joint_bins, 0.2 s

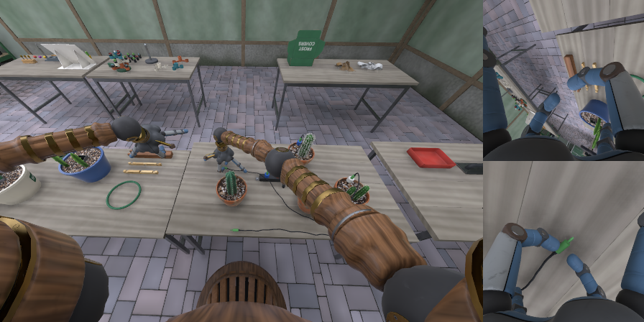R joints -11 65 -84 35 71 -73 65, 769 138 19, -1 0 -100, 95 -31 -1, 25, tips 0 -22 163, 145 0 158, 0 22 163, -146 0 157. L joints 77 92 -103 125 49 -64 91, 684 436 309, 57 13 -81, -69 -48 -55, 25, tips 0 22 163, 144 0 159, 0 -23 163, -140 0 163. Torso joints 449. Base. Camera 115 7 888, 63 2 -77, 3 -100 0

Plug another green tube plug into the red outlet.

121 126 131 114 129 133 121 32 128 128 128 127 128 129 128 128 128 128 128 128 128 128 128 128 128 128 128 34 128 128 128 128 128 128 128 128 128 128 128 128 128 128 128 128
